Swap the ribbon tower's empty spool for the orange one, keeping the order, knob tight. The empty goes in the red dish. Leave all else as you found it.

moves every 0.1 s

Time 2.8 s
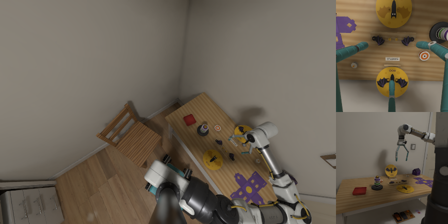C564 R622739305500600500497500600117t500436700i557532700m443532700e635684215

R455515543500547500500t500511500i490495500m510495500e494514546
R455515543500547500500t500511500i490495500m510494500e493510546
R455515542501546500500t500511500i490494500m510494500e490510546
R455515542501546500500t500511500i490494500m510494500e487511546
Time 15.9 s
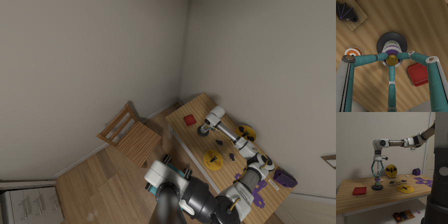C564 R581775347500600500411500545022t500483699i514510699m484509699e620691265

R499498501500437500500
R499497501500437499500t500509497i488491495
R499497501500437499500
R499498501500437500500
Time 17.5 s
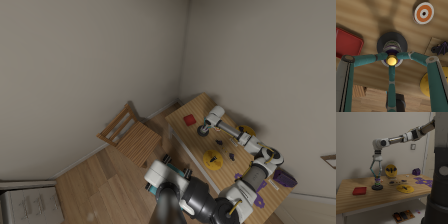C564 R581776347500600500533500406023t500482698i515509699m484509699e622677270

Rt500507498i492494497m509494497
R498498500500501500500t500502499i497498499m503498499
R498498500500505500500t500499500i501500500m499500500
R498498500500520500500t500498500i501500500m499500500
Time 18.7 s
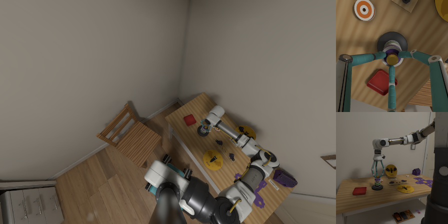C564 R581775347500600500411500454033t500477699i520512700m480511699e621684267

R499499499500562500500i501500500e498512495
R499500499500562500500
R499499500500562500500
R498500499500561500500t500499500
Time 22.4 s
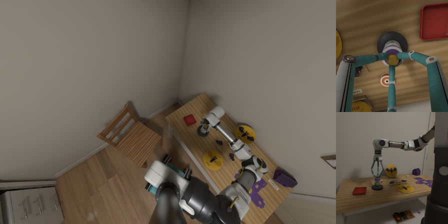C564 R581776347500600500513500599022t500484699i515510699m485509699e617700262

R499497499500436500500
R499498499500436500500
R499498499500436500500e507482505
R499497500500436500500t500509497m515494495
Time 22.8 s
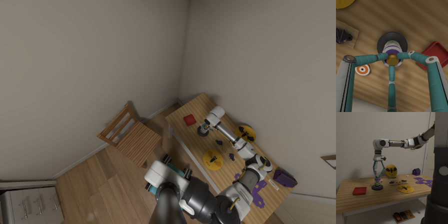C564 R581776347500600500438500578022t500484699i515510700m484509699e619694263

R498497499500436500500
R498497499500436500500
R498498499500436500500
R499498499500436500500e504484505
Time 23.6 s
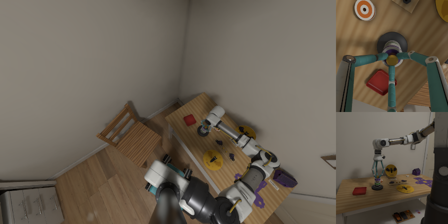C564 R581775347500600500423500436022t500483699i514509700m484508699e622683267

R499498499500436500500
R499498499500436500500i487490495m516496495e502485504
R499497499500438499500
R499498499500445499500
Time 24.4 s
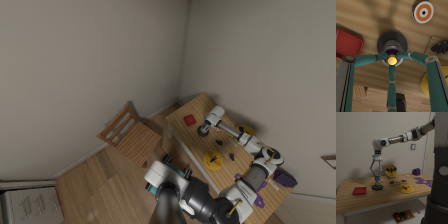C564 R581776347500600500533500406022t500483699i516508700m485509699e622677269

hold
Ri485492494m514495495
Rt500508498i489494496m510496496
R500498499500501500500t500503499i496498499m504499499
R500498499500505500500t500499500i501500500m500501500
R500498499500520500500t500499500i501501500m499501500
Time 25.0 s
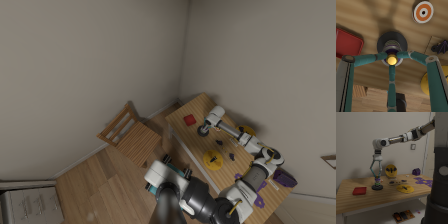C564 R581775347500600500530500405025t500481699i517509700m484509699e623677269

R500498500500538500500t500499500i501501500m499501500
R499498500500552500500t500498500i502501500m498501500
R499499499500558500500t500496500i504503500m497501500e499509498
R499499499500560499500t500496500m497501500
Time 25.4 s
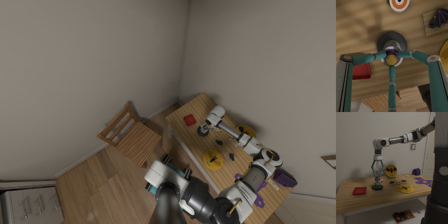C564 R581775347500600500468500405032t500477699i520511700m481511699e622680268

R499499499500561499500t500498500
R498499499500562500500
R498499500500562500500m499500500
R498499499500561500500
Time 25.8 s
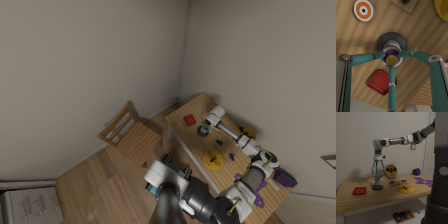C564 R581775347500600500411500454035t500476699i521512700m479512700e622684267

R499499500500561500500e498511497
R499499499500561500500
R499499500500562500500
R498499499500562500500
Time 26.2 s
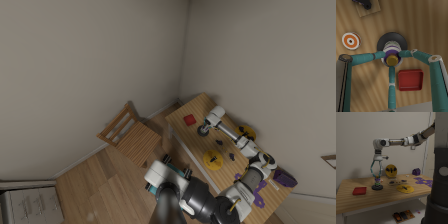C564 R581775347500600500404500529035t500476699i521512700m479512700e621688265

R498499500500562500500
R498499499500561500500e496512496
R498499499500561500500
R498499500500561500500
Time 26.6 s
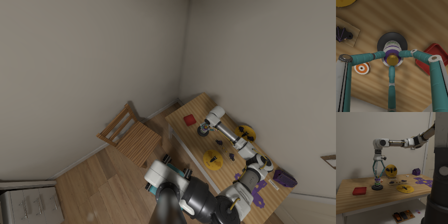C564 R581775347500600500451500587035t500476699i521512700m479512700e619694264

R498499500500562500500
R498499500500562500500
R498499500500562500500e494515496
R498499500500561500500
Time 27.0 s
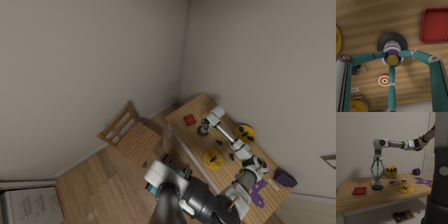C564 R580775347500600500526500597035t500476699i521512700m479512700e617700263

R499499500500561500500
R499499500500561500500
R499499500500562500500
R498499500500562500500e489516497
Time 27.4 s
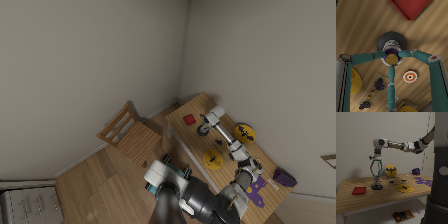C564 R581775347499600500586500552035t500476699i521512700m479512700e613706261

R498499500500560499500
R499499500500554499500
R499499499500545500500
R499499499500528500500
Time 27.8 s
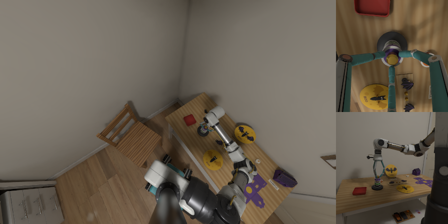C564 R581775347499600500600501490035t500476699i521512700m479512700e609712260

R499499500500513500500
hold
hold
hold
R498498500500497499500t500505500i495497499m505498500
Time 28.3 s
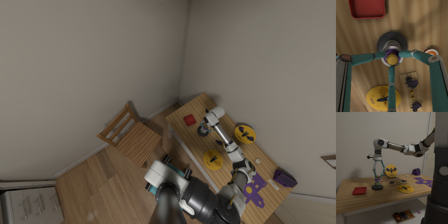C564 R581775347500600500599500484035t500476699i521512700m479512700e608713260

R498499500500494499500
R498499500500488500500t500505500i495497500m504498500
R498499499500481500500t500505500i496498500m504497500
R499499499500465500500t500505500i501500500m500499500e512486501
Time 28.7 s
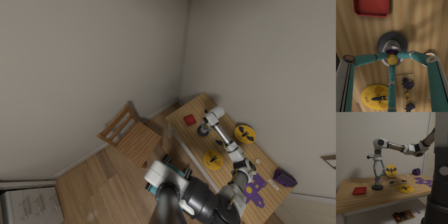C564 R581775347500600500600500497025t500482700i517510700m483510700e609712260

R498499499500450500500t500503499i495497498m505497498
R499499499500440500500t500506497i489493496m511495496
R499499499500437500500t500510496i484490494m515492494
R499498499500437500500t500509497i487492495m514493495
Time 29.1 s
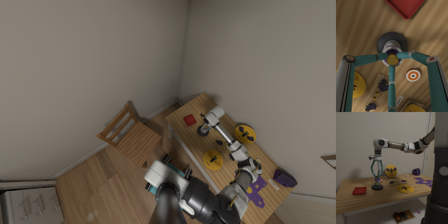C564 R580775347500600500580500560023t500483699i516509699m484509699e613706261

R499498499500437500500t500509497i486492495m514493495e512480504
R499498499500436500500
R499498499500436500500
R499497499500436500500
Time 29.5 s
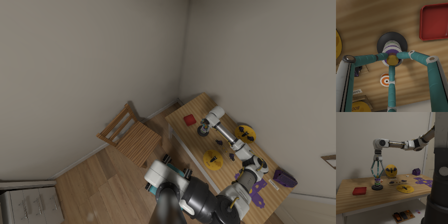C564 R581775347500600500513500599022t500484699i516509699m484509699e617699262

R499497500500436500500
R499497500500436500500e507481505
R499498500500436500500
R499498500500436499500
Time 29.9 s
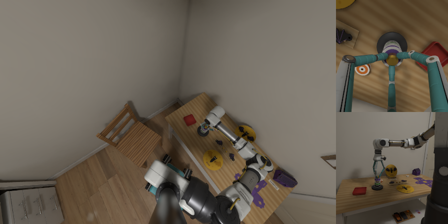C564 R581775347500600500438499578022t500484699i515509699m484509699e619693264

R499498500500437499500m515494495
R499497500500437499500
R499497500500436500500
R498498500500436500500e504483505
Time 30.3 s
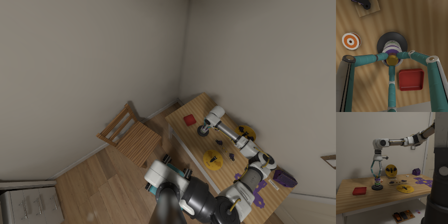C564 R581775347500600500401500511022t500483699i515509699m484509699e621688265

R498498500500436500500
R498498499500436500500
R498498499500436500500
R498497499500436500500
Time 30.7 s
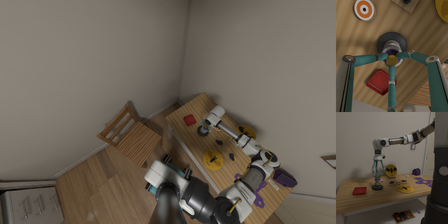C564 R581775347500600500423500436022t500483699i515509699m484509699e622683267

R498497500500436500500
R498498499500436500500e502486504
R498498499500438500500
R498498499501445500500
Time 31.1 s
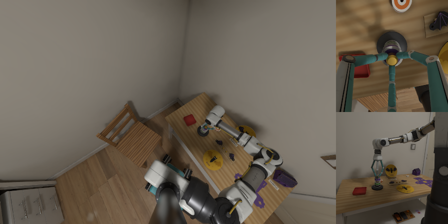C564 R581775347500600500491500400022t500483699i516508699m485509699e622678269

R498498500500454500500
R499497499500471500500
R499495499i486494495m515494495
hold
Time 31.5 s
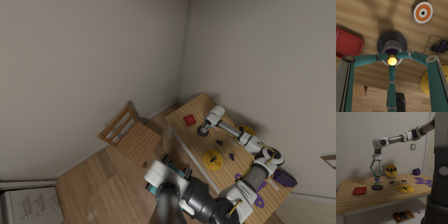C564 R581774347500600500533500406022t500483699i516508699m485509699e622676269

hold
hold
R498491500
R498484499
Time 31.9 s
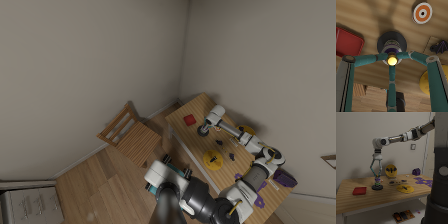C564 R581773347500600500533500406022t500484698i516509699m485509699e623676269

R497478496
R494478489
R489487475
R483499461i485494495e513499479
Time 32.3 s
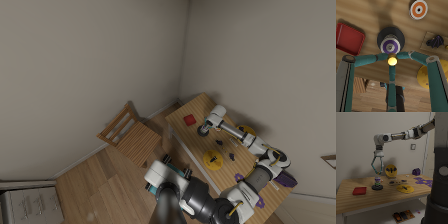C564 R578767342500600500533500406022t500484698i516509699m485509699e625672267

R478512449e513506475
R476520446
R477530449
R480539456
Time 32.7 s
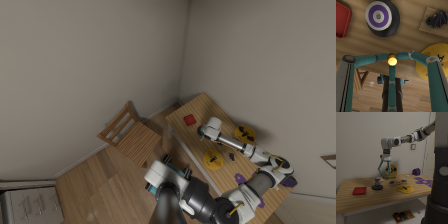C564 R570775324500600500533500406022t500484698i515509699m485509699e629676259

R485549467
R490555478
R495551489
R497542496
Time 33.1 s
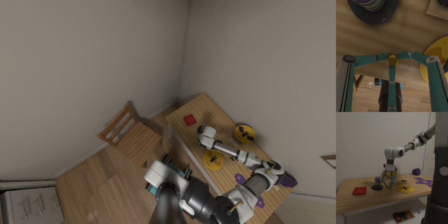C564 R567794316500600499533500406022t500484698i515509699m485509699e627687255

R499528499
R499517500
R498508500
hold
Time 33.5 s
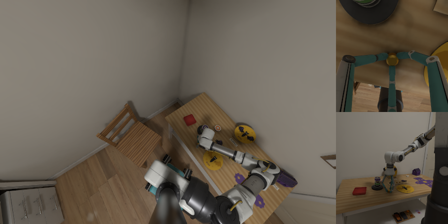C564 R567800316500600500533500406022t500484698i515509699m485509699e625692255

hold
hold
R499498500t500506498i489496496m511495496
Rt500502500i496499499m504498499
R499497500t500499500i501500500m499500500
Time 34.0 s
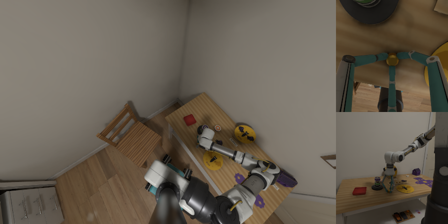C564 R567800316500600500533500406023t500484698i516510699m484510699e625692255

R499496500t500499500i501500500m499501500
R499494500t500498500i501501500m499501500
R499492500t500498500i502501500m499501500
R499488499t500494500i505503500m495503500
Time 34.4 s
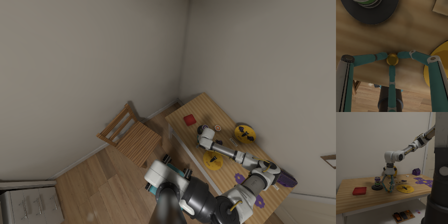C564 R567799316500600500533500406028t500481699i518511699m482511700e625691255

R499483499t500488500i509505500m491505500
R499477500500504500500t500484501i513507500m487507500
R499472501500509500500t500483501i515508500m486508500
R500463503500513500500t500483500i515508500m485508500
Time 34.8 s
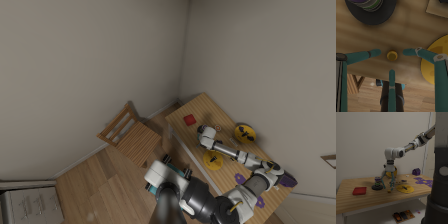C564 R567791316500600500529500404062t500462700i532519699m468519700e627688254

R502455507500514500500t500487500i511507500m488507500
R506450516500513500500m493504500
R510452527500513499500
R515462540499513499500i501500500
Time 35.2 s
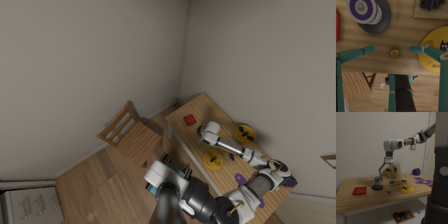C564 R570775322500600501512501401087t500450700i543525699m457525700e629680256

R518474549499514500500
R521485554499514500500
R521491553500514500500e488493525
R516499542501513500500e488497522
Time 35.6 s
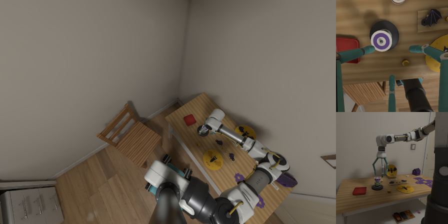C564 R577768340500600499495499400088t500450700i543525699m457525700e625676265

R511505529501512499500
R505506514501508499500
hold
hold
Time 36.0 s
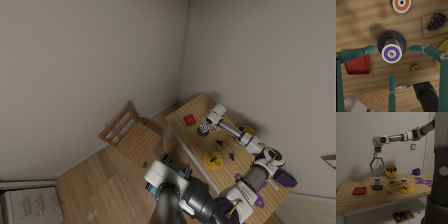C564 R581770347500600500484500401088t500450700i543525699m457525700e623677268

hold
R499509500t500503500i498499500m502499500
R498518500t500505500i496498500m504497500
R498524500t500505500
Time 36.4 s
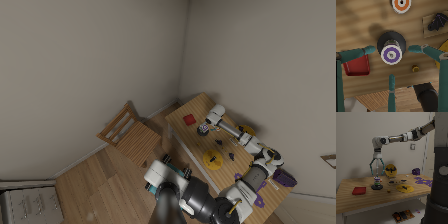C564 R581773347500600500483500401083t500453700i541524699m458524700e623678269

R498522500t500505500i496497500m504497500
R499517500t500505500i496497500m505498500
R498512499t500505500i496498500m505498500
Rt500505500i496498500m505498500
